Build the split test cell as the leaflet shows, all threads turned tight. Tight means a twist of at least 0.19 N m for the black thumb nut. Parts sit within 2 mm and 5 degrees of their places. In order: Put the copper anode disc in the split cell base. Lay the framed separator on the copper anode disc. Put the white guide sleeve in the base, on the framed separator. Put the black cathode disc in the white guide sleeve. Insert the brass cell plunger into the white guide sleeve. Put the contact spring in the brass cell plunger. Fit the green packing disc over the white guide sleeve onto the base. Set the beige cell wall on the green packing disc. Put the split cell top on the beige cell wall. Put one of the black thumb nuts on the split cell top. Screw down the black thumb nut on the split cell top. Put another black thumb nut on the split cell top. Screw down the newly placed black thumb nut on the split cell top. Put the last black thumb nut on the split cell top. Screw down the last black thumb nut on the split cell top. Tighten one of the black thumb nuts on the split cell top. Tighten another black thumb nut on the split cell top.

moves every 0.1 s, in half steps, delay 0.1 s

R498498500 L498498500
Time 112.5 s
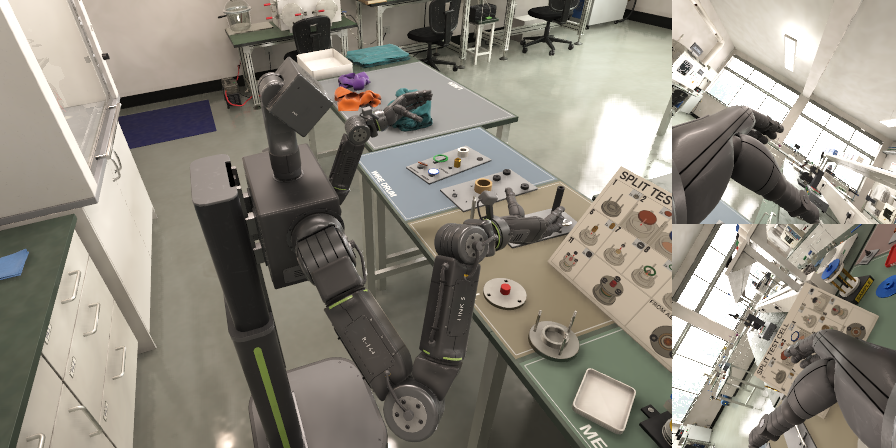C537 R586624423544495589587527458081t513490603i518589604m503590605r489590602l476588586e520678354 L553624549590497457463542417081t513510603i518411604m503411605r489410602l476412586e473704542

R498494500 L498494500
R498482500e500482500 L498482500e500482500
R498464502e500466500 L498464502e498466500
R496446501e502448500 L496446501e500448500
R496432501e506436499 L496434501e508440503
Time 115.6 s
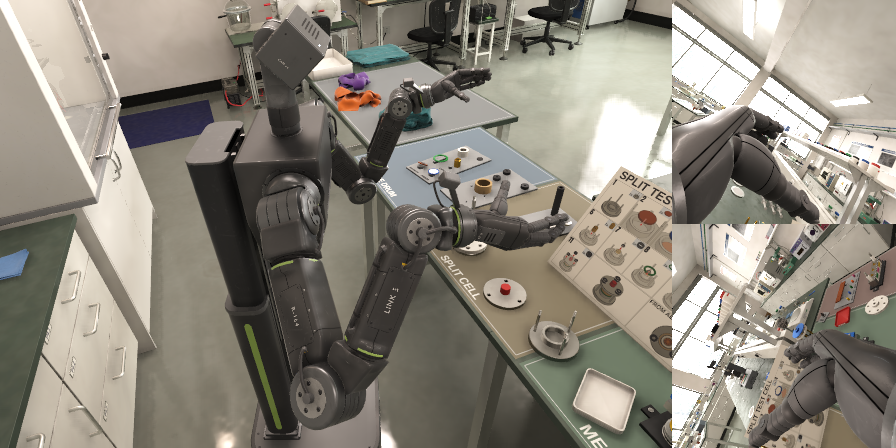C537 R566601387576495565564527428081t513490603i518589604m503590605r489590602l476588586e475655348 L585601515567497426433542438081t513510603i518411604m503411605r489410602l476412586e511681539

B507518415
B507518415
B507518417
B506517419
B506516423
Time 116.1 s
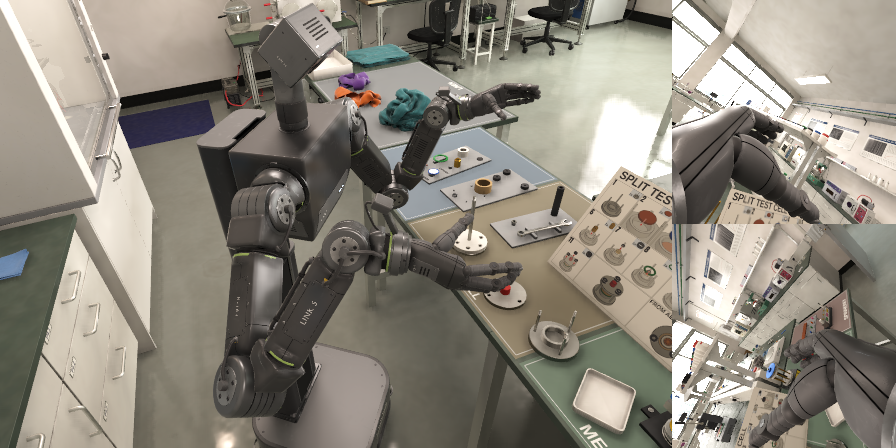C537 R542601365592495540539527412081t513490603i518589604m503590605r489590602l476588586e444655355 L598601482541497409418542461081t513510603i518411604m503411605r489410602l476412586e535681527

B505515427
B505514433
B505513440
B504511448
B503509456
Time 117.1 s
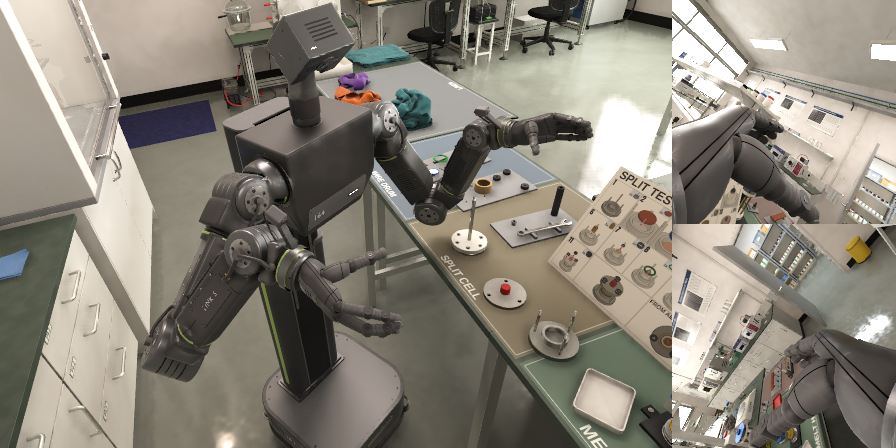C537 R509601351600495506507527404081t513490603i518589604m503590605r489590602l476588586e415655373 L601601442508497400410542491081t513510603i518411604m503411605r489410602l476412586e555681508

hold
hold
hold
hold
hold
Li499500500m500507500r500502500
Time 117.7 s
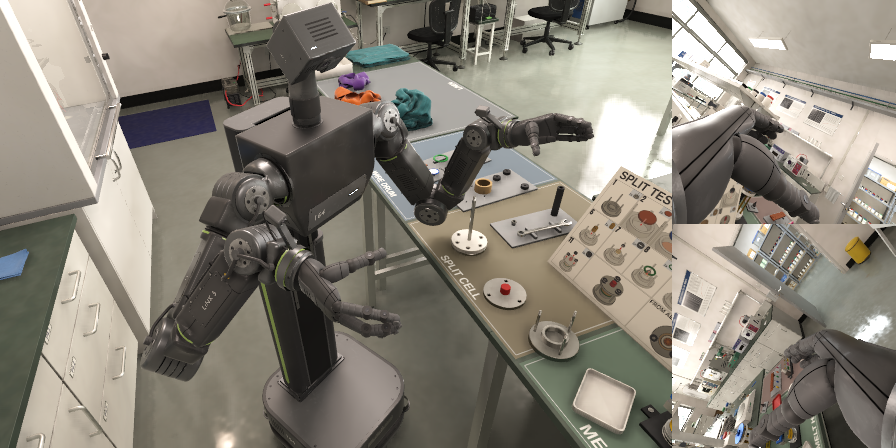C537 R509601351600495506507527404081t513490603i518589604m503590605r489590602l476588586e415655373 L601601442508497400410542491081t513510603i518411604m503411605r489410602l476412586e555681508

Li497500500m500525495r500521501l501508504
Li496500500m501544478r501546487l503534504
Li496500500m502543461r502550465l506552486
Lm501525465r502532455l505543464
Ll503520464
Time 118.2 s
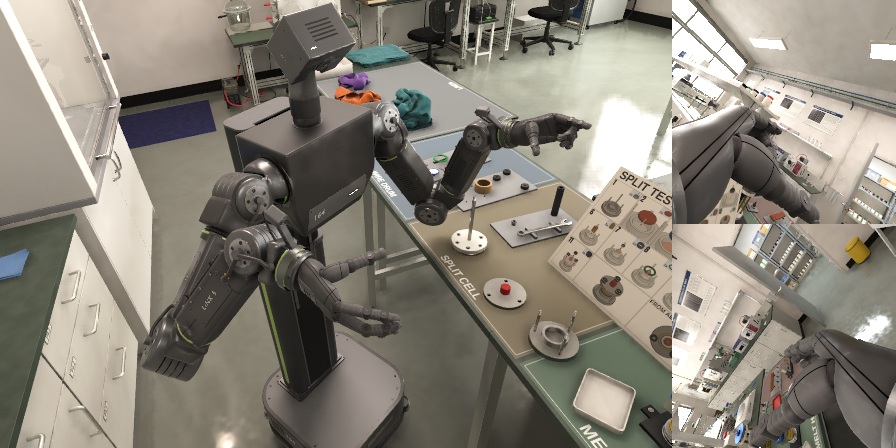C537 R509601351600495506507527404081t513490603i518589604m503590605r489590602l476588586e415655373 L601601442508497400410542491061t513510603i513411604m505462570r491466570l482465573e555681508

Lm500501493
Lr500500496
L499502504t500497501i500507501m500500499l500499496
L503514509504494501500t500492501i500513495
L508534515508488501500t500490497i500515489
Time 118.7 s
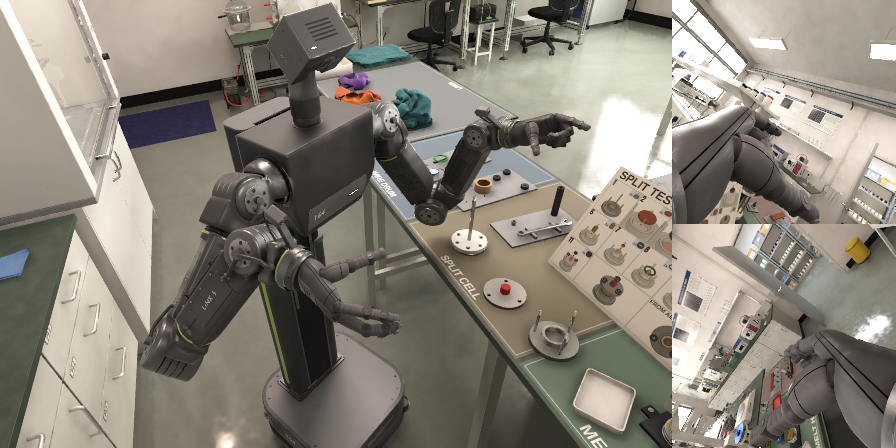C537 R509601351600495506507527404081t513490603i518589604m503590605r489590602l476588586e415655373 L601602442509497400410542491053t513507604i513420604m505463563r492467556l482467551e555681509

L514564527515478505500t500489492i500511487
L519590535521468505500t500489487i500503494
L524610542525462506500t500490493i500502499
L527618545527458506500t500486500i502512496m500500498r500499498l500500498e407532525
L529624545529456509500t500499497i500501498m500500499r500499500l501500500e416522543
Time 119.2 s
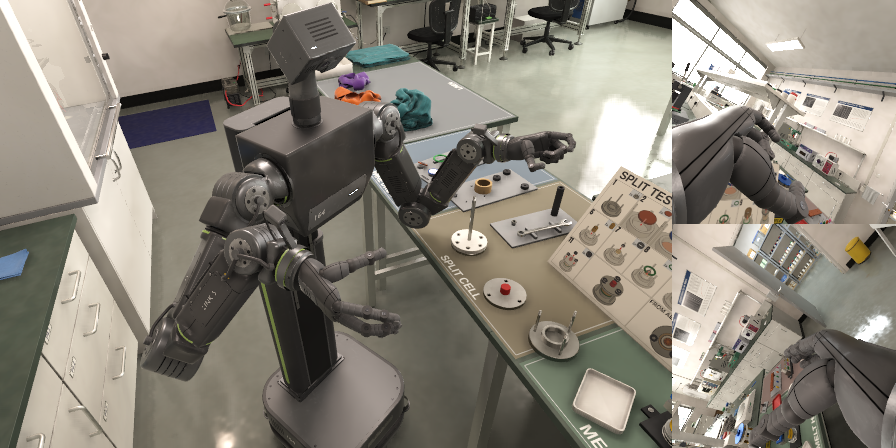C537 R509601351600495506507527404081t513490603i518589604m503590605r489590602l476588586e415655373 L606620449530512405412541477028t513489595i513434592m505463562r492466555l482467550e540688514

L529624545531456509500t500496497i500504498r500500499l500500499e427514551
L529624545531456509500t499505496i499494501m500500501r500500501l500500501e435508550
L529620547531456509500e446502546
L529602557529454511500e458500532
L531580574528454515500i500498500e478498523
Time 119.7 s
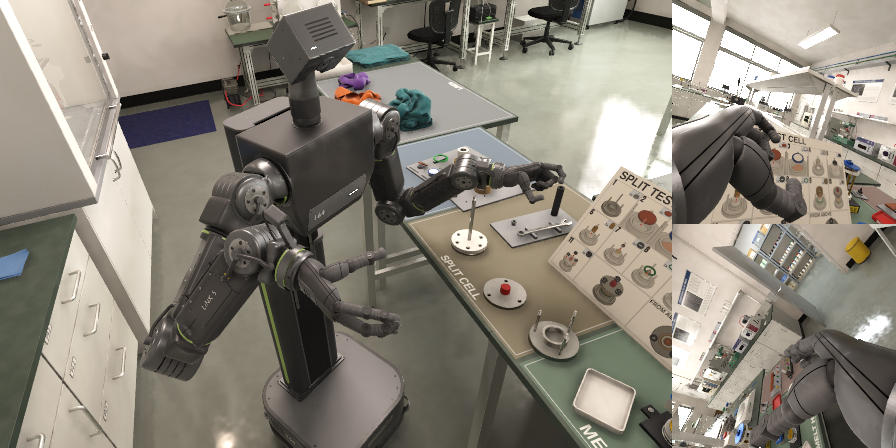C537 R509601351600495506507527404081t513490603i518589604m503590605r489590602l476588586e415655373 L613646459556533424419543459031t512491591i513431592m505463562r492466555l482467550e527689524

L533548595529450519500e500498510
L534522613529448523500e520498501
L537502625528444525500e535498485
L536496631528444527500e537502461
L531494633526444528500e543502448
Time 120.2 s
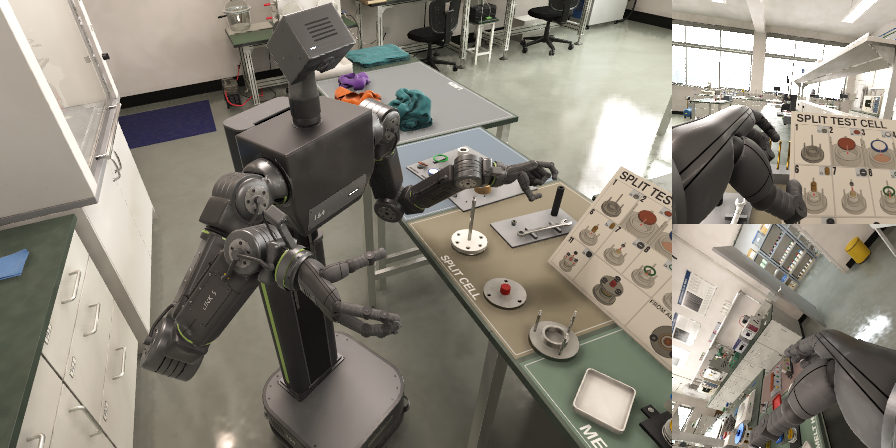C537 R509601351600495506507527404081t513490603i518589604m503590605r489590602l476588586e415655373 L621653482571555457432542440032t512491591i513430591m505463562r492466555l482467550e529689524

L525492634524444530500e537504407
L515492636519442531500e529500345
L504492636517442535500e532484301
L496498635514444537500e546462301
L491500632514444539500e567444339
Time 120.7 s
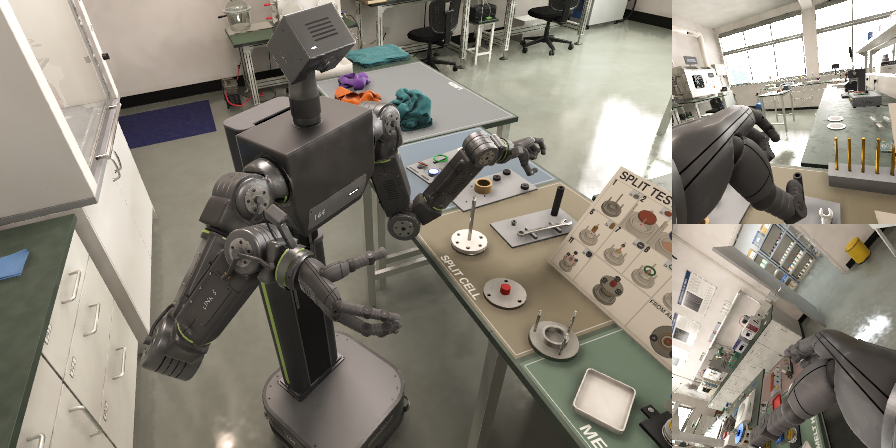C537 R509601351600495506507528404081t513490603i518589604m503590605r489590602l476588586e415655373 L625652512566575494450538422032t512491591i513430591m505463562r492466555l482467550e536688495

L489502634512444540500e580436381
L484500635510444540500e590432419
L474498636504444539500e594428444
L464496634500444538500e596422459
L456496633498442538500e598412467
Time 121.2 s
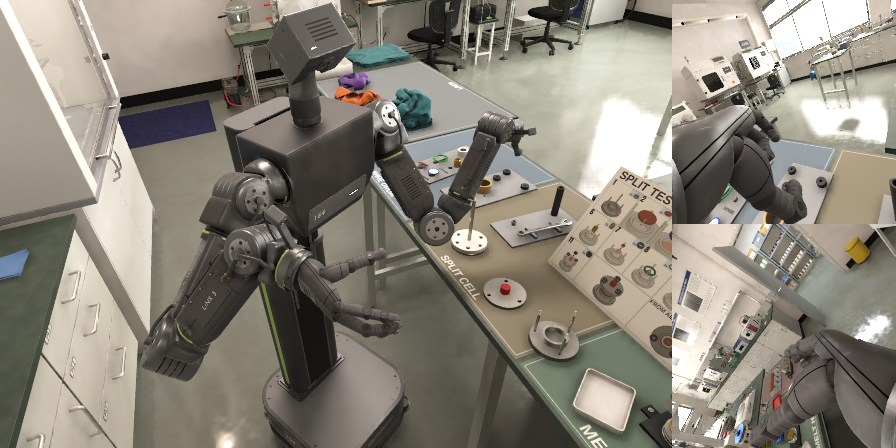C537 R509601351600495506507527404081t513490603i518589604m503590605r489590602l476588586e415655373 L620653540540589520474532409032t512491591i513430591m505463562r492466555l482467550e554674478

L450496632496444538500e601404478
L447498629494444538500e603396492
L443500629492444537500e602392510
L436500623488444537500e597388526
L428502620482446536500e594382546
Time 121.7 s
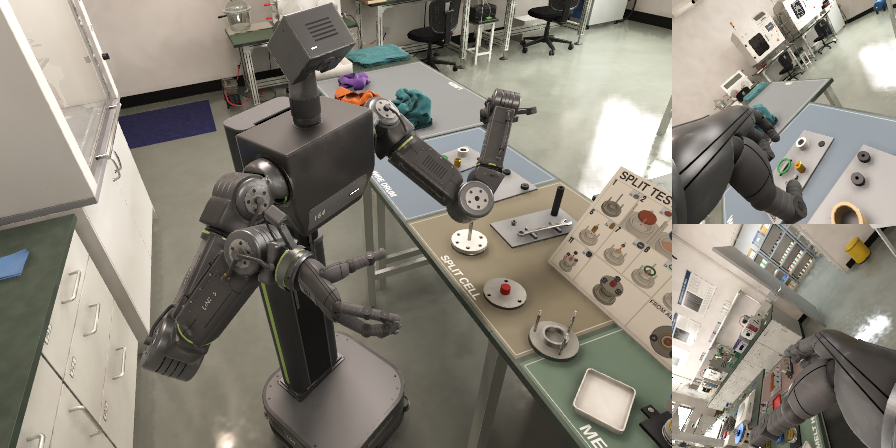C537 R509601351600495506507527404081t513490603i518589604m503590605r489590602l476588586e415655373 L608653567505597525505525403032t512491591i513430591m505463562r492466555l482467550e575653477

L418504617477446531500e587378565
L413506614475446528500e578378583
L407506611473446528500e566384606
L407506611473446528500e553390626
L407508611471446528500e537398648
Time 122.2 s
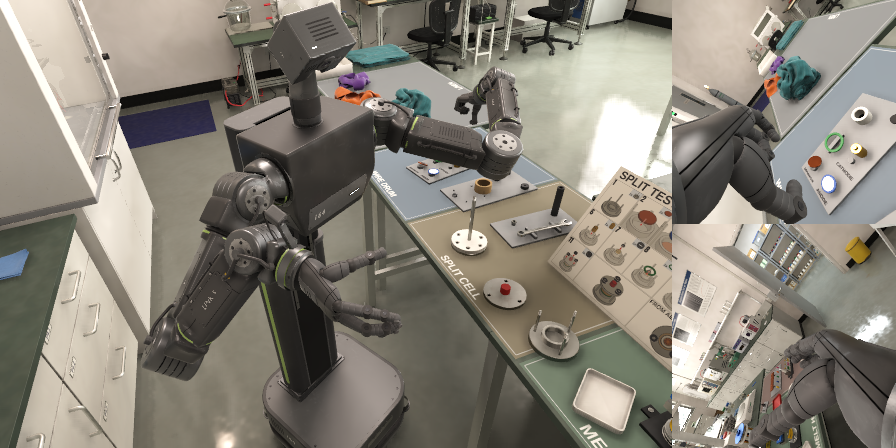C537 R509601351600495506507527404081t513490603i518589604m503590605r489590602l476588586e415655373 L592653587479598508534515407032t512491591i513430591m505463562r492466555l482467550e588634489

L407510611472446526500e518408663
L408512609474448526500e499424672
L410520603476452524500e479454669
L426540583480460521500e468490647
L443566562485472516500e466516610
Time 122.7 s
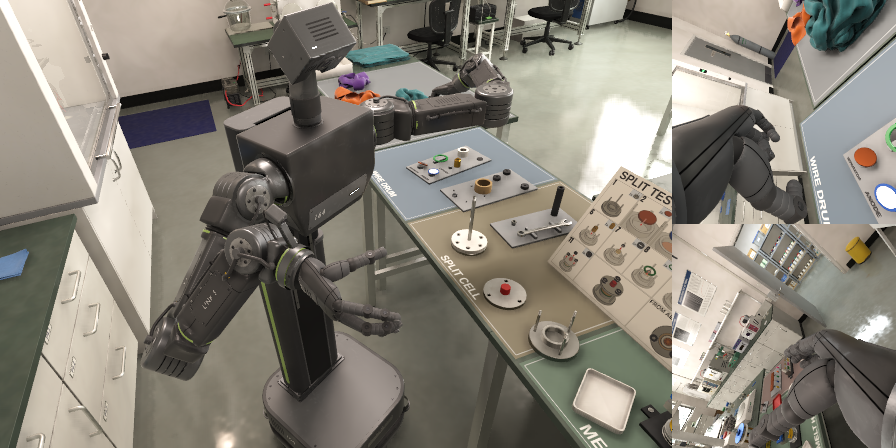C537 R509601352600495506507527404081t513490603i518589604m503590605r489590602l476588586e415655373 L572657610463589476567508426032t512491591i513430591m505463562r492466555l482467550e591616529

L468596533492484509500e475530569
L484618514
L493632503
L498634500
L498632500
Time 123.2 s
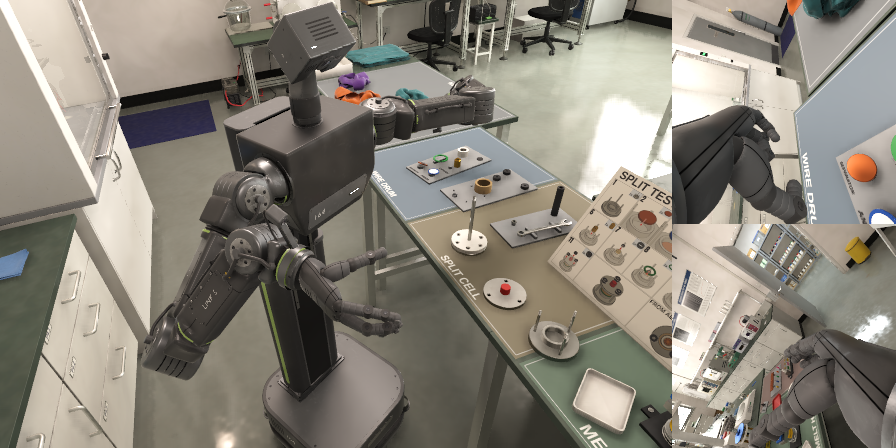C537 R509601351600496506507527404081t513490603i518589604m503590605r489590602l476588586e415655373 L568680614460587470571508431032t512491591i513430591m505463562r492466555l482467550e586624540

L498624502
L498598502
L498570500e482546513
L498538500e489532504
L498516500500500498500
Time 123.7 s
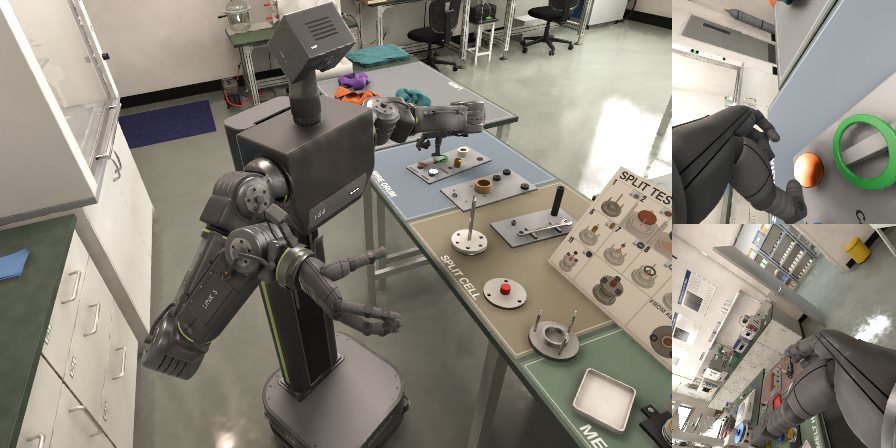C537 R509601351600495506507527404081t513490603i518589604m503590605r489590602l476588586e415655373 L568700615461587470571508430032t512491591i513430591m505463562r492466555l482467550e582634544

L498504500
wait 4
L496498499
hold
hold
L496498501
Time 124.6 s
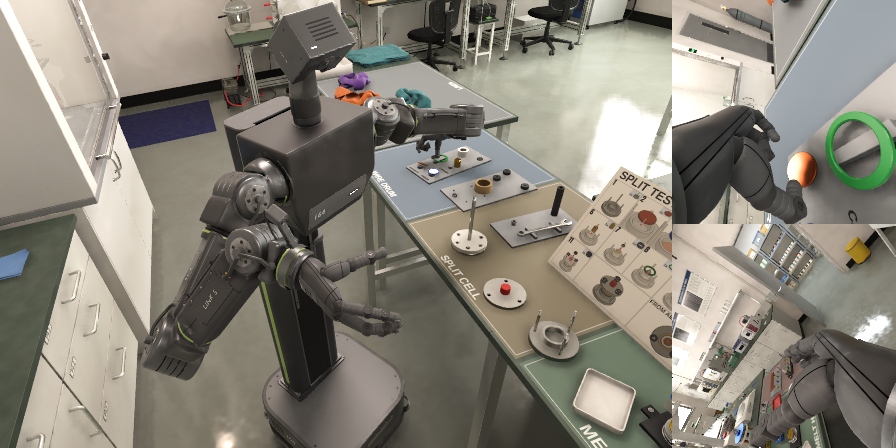C537 R509601351600495506507527404081t513490603i518589604m503590605r489590602l476588586e415655373 L568701614461587470572508431032t512491591i513430591m505463562r492466555l482467550e582635544

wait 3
L494506497
L491514492
L486528486498500502500
L482536483e496532487
L482536485
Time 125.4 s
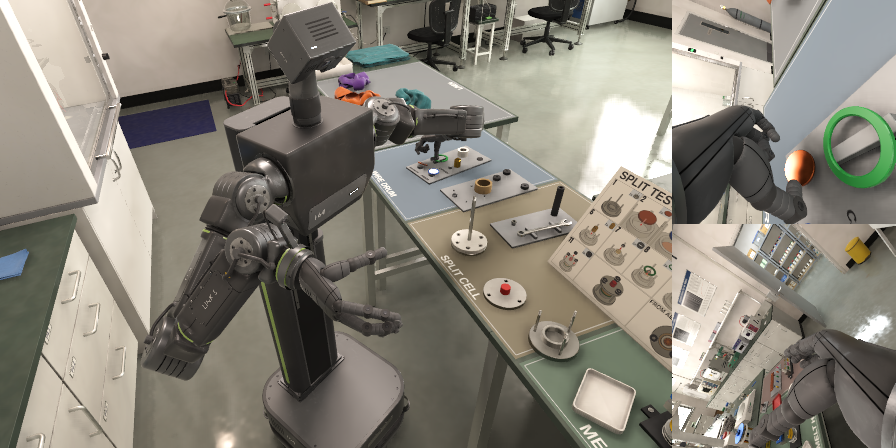C537 R509601351600495506507527404081t513490603i518589604m503590605r489590602l476588586e415655373 L566704613461587470571508430032t512491591i513430591m505463562r492466555l482467550e582637543

L484530487500500502500
L489518492
hold
L496502499
hold
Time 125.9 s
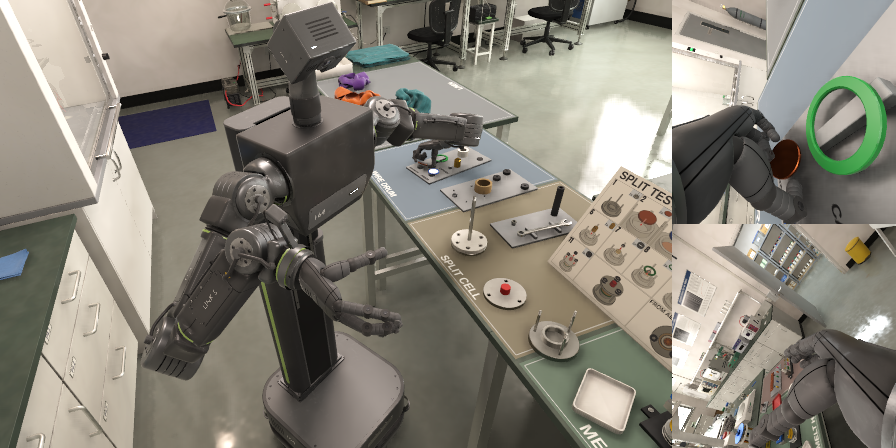C537 R509601351600495506507527404081t513490603i518589604m503590605r489590602l476588586e415655373 L564709611460586469571508430032t512491591i513430591m505463562r492466555l482467550e581641541

Lt501495499i500505500
hold
Li501505500
Lt501496500i501505500
Li501505500
Lt500497500i500505500
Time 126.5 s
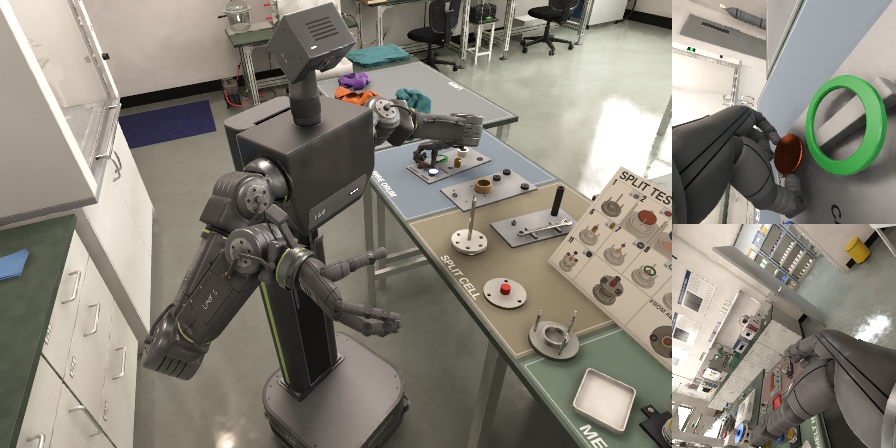C537 R509601351600495506507527404081t513490603i518589604m503590605r489590602l476588586e415655373 L564709611460586469571508430023t514485590i514437592m505463562r492466555l482467550e581641541

Lt500501500i500501499
Lt499498500i500503499m500500498r500500498l500500498
Lm500500497l501500498
Lt500497499i500503499r500500497
Lt501496499i501504499m500500497l501500498
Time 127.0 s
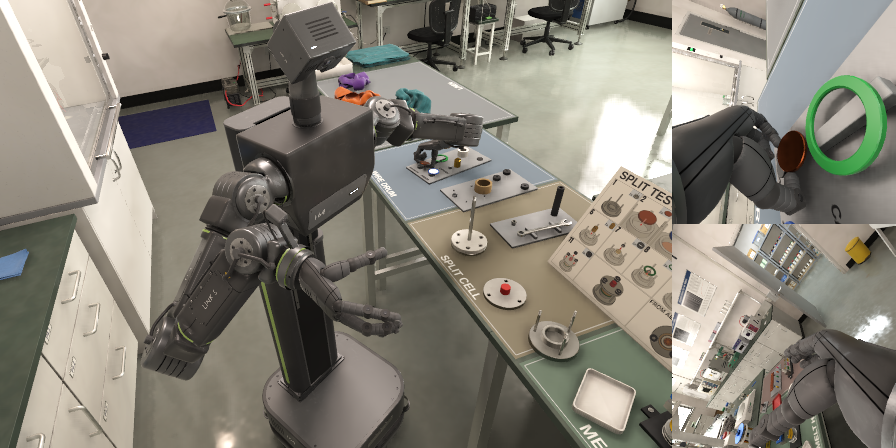C537 R509601351600495506507527404081t513490603i518589604m503590605r489590602l476588586e415655373 L564709611460586469571508430019t513484591i514441591m505463560r492466554l482467549e581641541

Lr500500498
Li500502500m500500497r500500498l500500498
Lr500499498l500499499
Lt500498500i500502500l500499499
Lt500498501i500502501m500500506r500500505l500500504
Lt500496501i500503502r500501505l500501504
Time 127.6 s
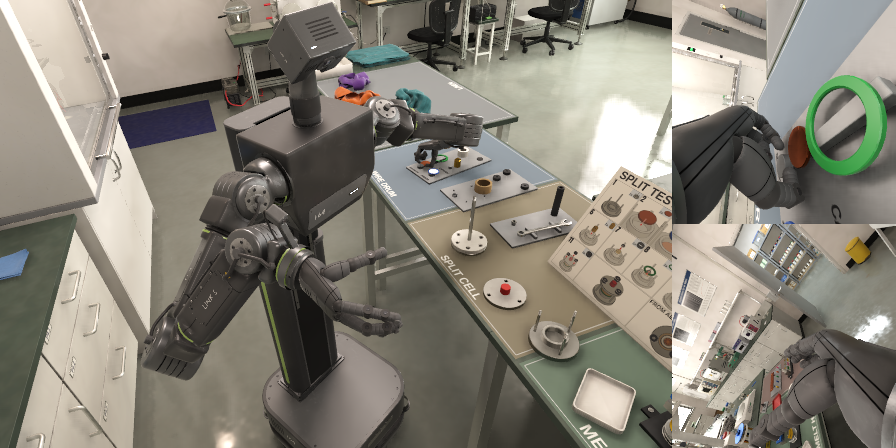C537 R509601351600495506507527404081t513490603i518589604m503590605r489590602l476588586e415655373 L564709611460586469571508430012t514479590i515445590m505463556r492465551l482466546e581641541

Lt500496500i500504501
Lt501496500i501505500
Lt501497500i501505500
Lt500497500i500501500
Lt500500499i500501499
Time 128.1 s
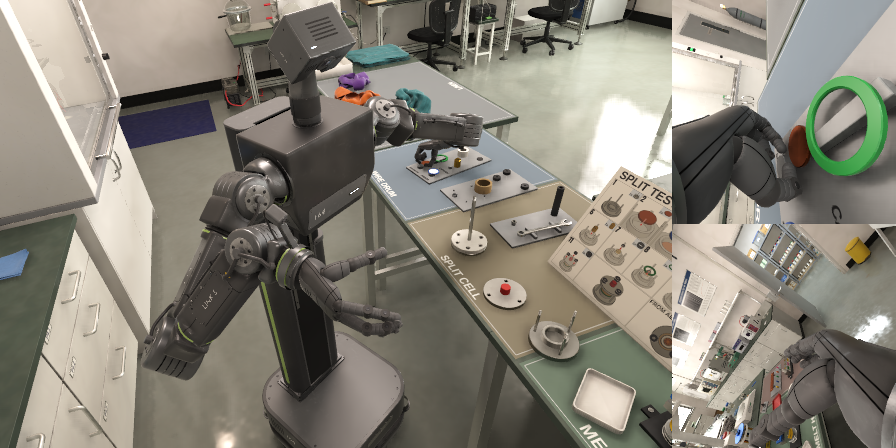C537 R509601351600495506507527404081t513490603i518589604m503590605r489590602l476588586e415655373 L564709611460586469571508430006t515475591i515450592m505463562r492466555l482467550e581641541

hold
Lt500501500i500499500
Lt500502501i500498501
L498498500t499504501i499494501
Lt499510501i499489500
Lt498515501i498485499
Li498487499
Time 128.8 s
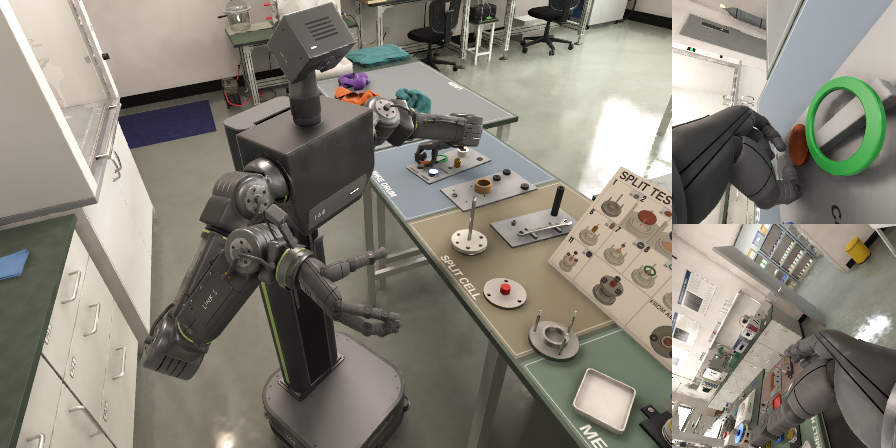C537 R509601351600495506507527404081t513490603i518589604m503590605r489590602l476588586e415655373 L564709611460586469571508430017t514482591i514441592m505463562r492466555l482467550e581641541

Lt499506499
hold
Lt500500499
L498498502
L498496502
L500492502
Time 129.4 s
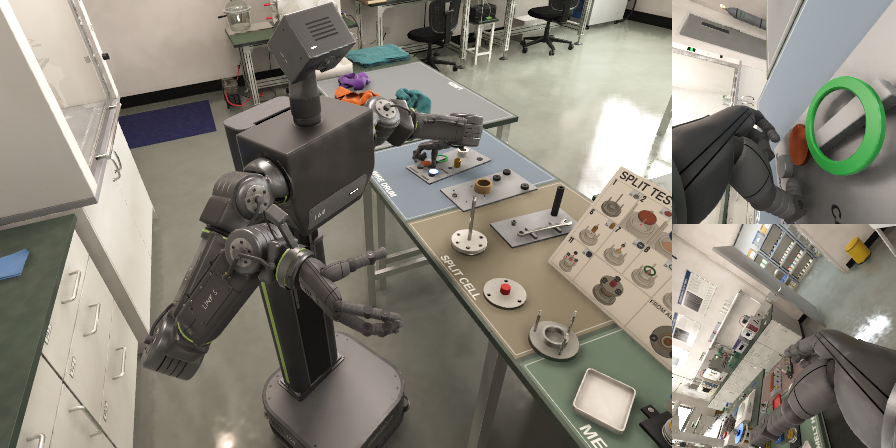C537 R509601351600495506507527404081t513490603i518589604m503590605r489590602l476588586e415655373 L564708611460586469571508430031t513490591i513431591m505463562r492466555l482467550e581640541

L500490502
L503486505
L505480507500500498500
L507478507503500494500
L507478507508502487500
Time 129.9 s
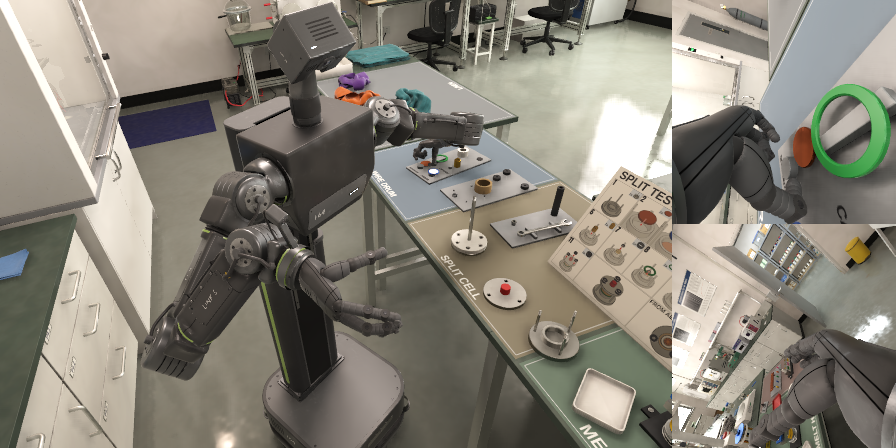C537 R509601351600495506507527404081t513490603i518589604m503590605r489590602l476588586e415655373 L565706612460586469571508430031t513490591i513431591m505463562r492466555l482467550e582639541

L505484507514504478500
L503486507521508469500
L501488504526508464500
L501490504528510462500e528464454
L501490504526508462500e523456467
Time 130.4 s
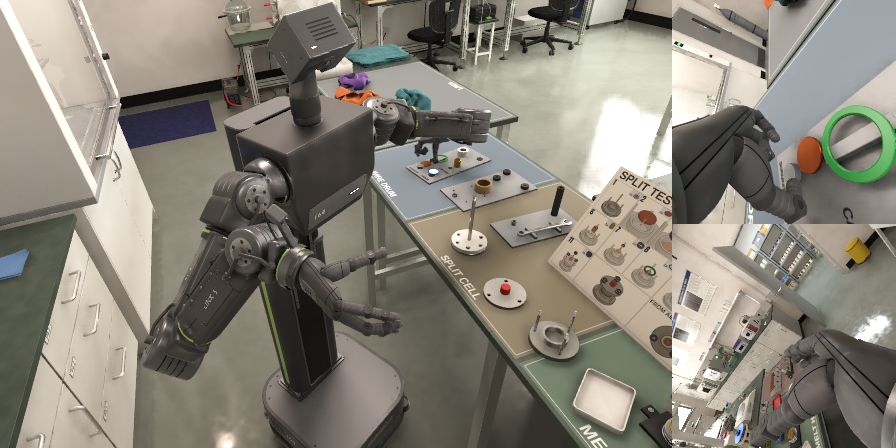C537 R509601351600495506507527404081t513490603i518589604m503590605r489590602l476588586e415655373 L567703614476595482570504428031t513490591i513431591m505463562r492466555l482467550e587633533

L499490504526508464500
L499492504521508469500
L497494504518506477500
hold
L498498502505500493500
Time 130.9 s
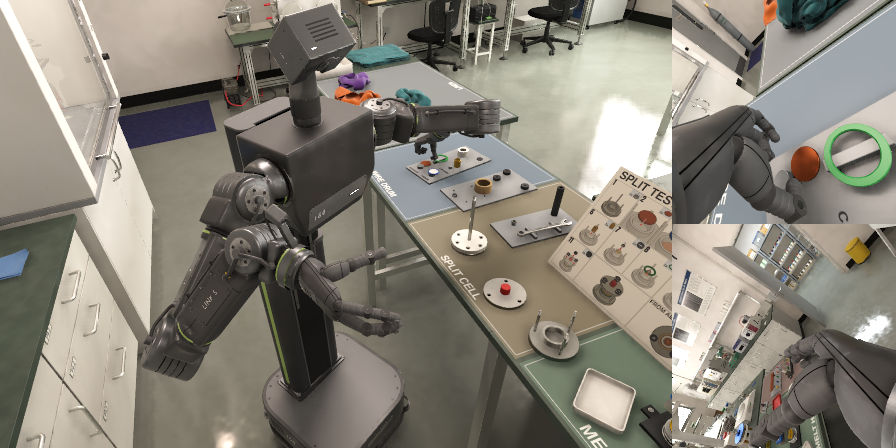C537 R509601351600495506507527404081t513490603i518589604m503590605r489590602l476588586e415655373 L568702615498600498566500425031t513490591i513431591m505463562r492466555l482467550e589626530

hold
hold
hold
L498508500
L500516500502502500500
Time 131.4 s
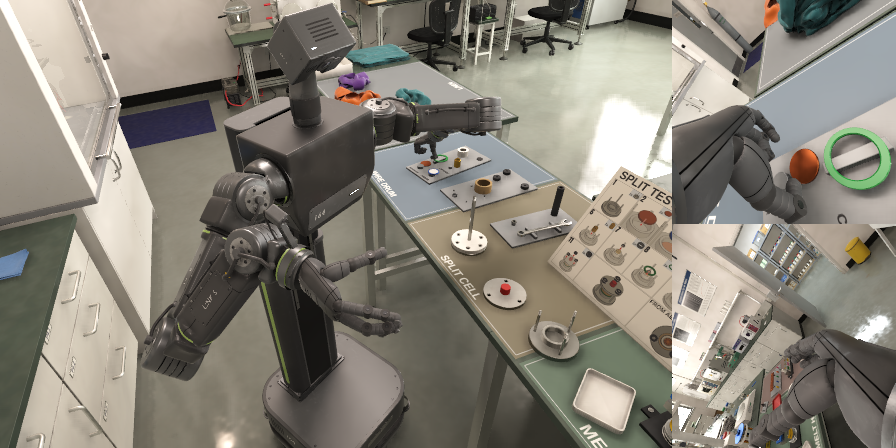C537 R509601351600495506507527404081t513490603i518589604m503590605r489590602l476588586e415655373 L568702615500600499566499425031t513490591i513431591m505463562r492466555l482467550e590625530

L500528502
L500534502
L500532502
L500524502
L498514502
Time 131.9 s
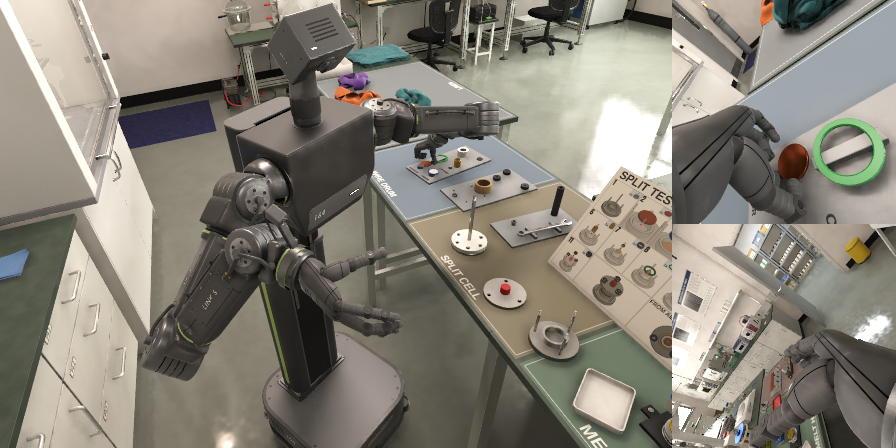C537 R509601351600495506507527404081t513490603i518589604m503590605r489590602l476588586e415655373 L569708615500600500565500424031t513490591i513431591m505463562r492466555l482467550e589629531

hold
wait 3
L498500500
L498502500
L498506500
L498506500
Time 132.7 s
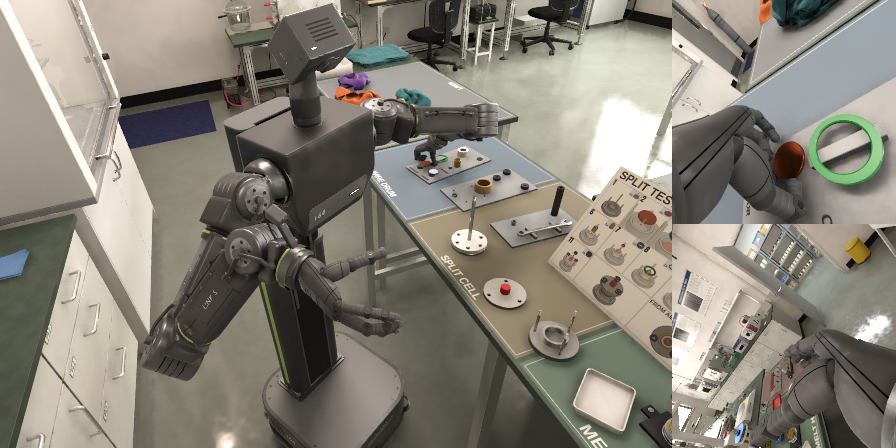C537 R509601351600495506507527404081t513490603i518589604m503590605r489590602l476588586e415655373 L569710615500600500565500424031t513490591i513431591m505463562r492466555l482467550e588630531

L498506500
L498506500
L498500500
hold
Li500501500
Lt500501500
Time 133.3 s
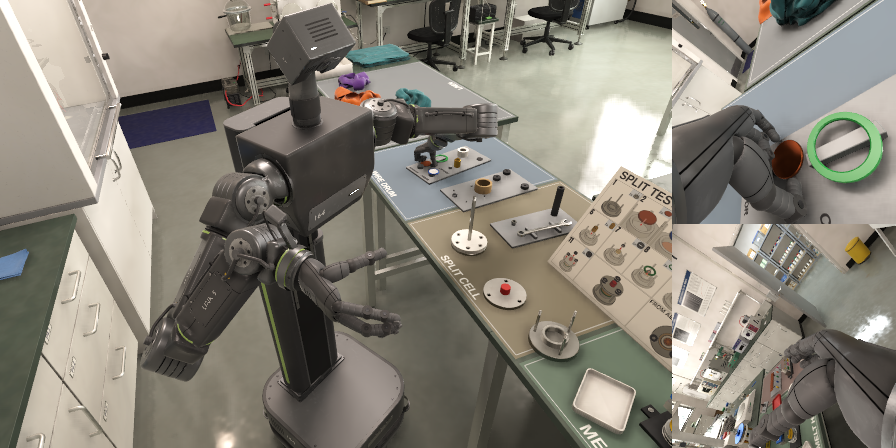C537 R509601351600495506507527404081t513490603i518589604m503590605r489590602l476588586e415655373 L569710615500600500565500424031t513490591i513430591m505463562r492466555l482467550e588631531

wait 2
Lt500499500i500501500
Lt501495500i501505500
hold
Lt501495500i501505500
Lt500496500i500505500
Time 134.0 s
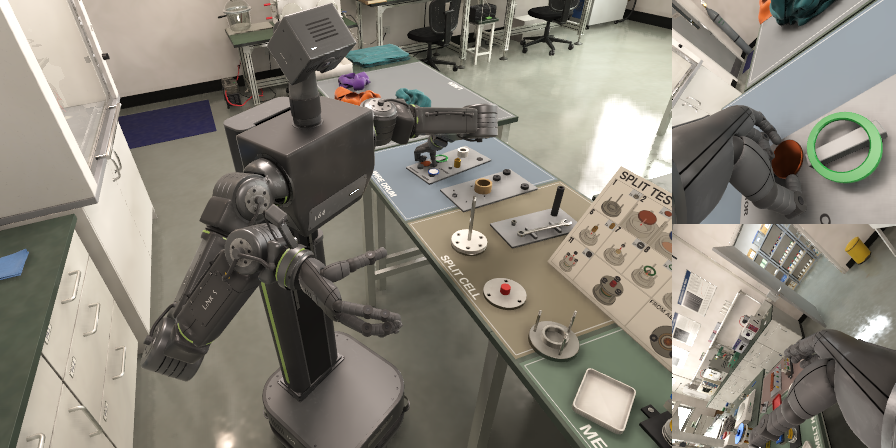C537 R509601351600495506507527404081t513490603i518589604m503590605r489590602l476588586e415655373 L569710615500600500565500424024t513486591i514436591m505463562r492466555l482467550e588631531

Li500505500
Lt500501500i500501500
Lt500498499i500503499m500500498r500500498l500500498
Lm500500497l501500498
Lt501496499i501505499r500500497
Lm500500497l501500498
Lt501496499r500500498
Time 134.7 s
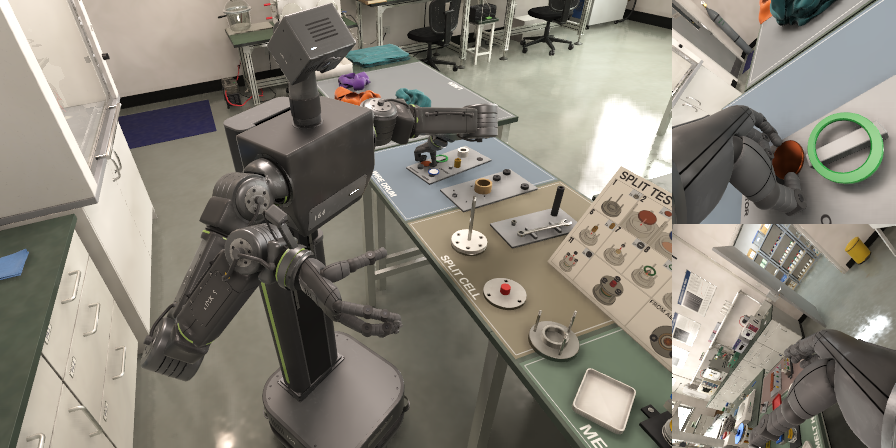C537 R509601351600495506507527404081t513490603i518589604m503590605r489590602l476588586e415655373 L569710615500600500565500424022t514485591i514438591m505463559r492466552l483467547e588631531

Lt500496499m500500497r500500498l500500498
Lr500500498l500500498
hold
L498498502m500500498r500499498l500499499
L498496502
L498490502
L498476502
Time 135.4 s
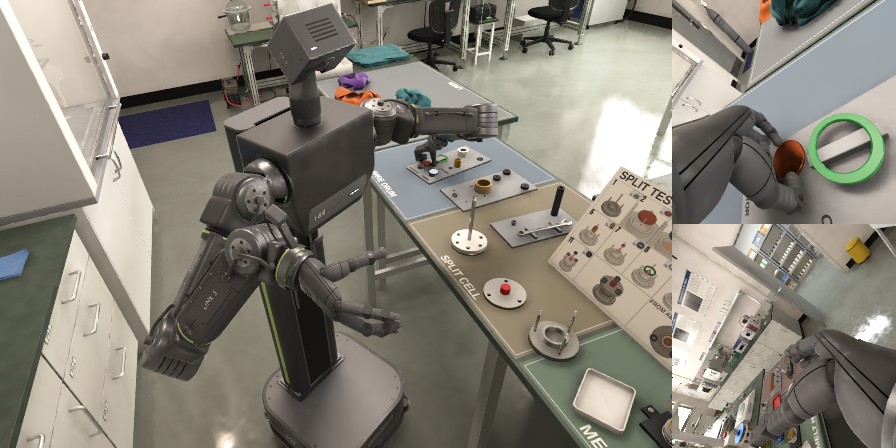C537 R509601351600495506507527404081t513490603i518589604m503590605r489590602l476588586e415655373 L568709615500600500565500424022t514485591i514438592m505463555r492466549l482466545e588630531

L498456500
L498434500r499499499l500499499
L498414500
L498400500t500497499i500504499
L498398500t500502501i500499501m500500502r500500502l500501502e511448482
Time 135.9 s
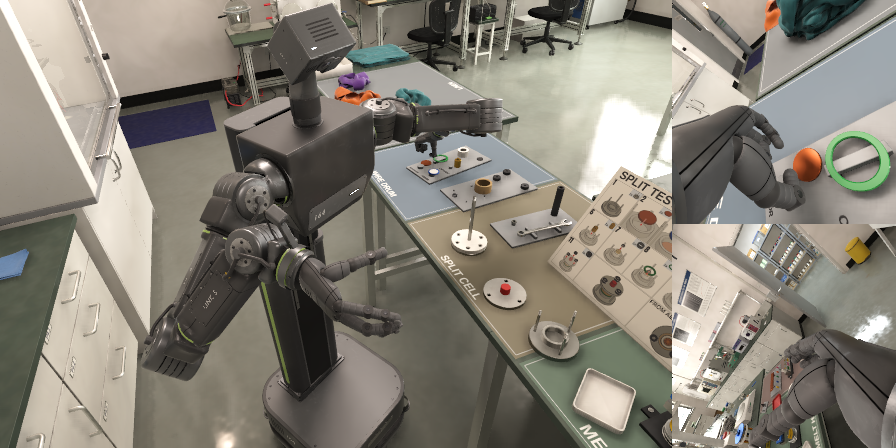C537 R509601351600495506507527404081t513490603i518589604m503590605r489590602l476588586e415655373 L569696615500600500565500424015t514481589i514443590m505463555r491465548l482465544e590624528

L498424500t500497501i500504501m500500508r500501507l500502506e506464487
hold
L498484502t501496500i501505500
L498498502t501496500i501505500
Lt501496500i501505500
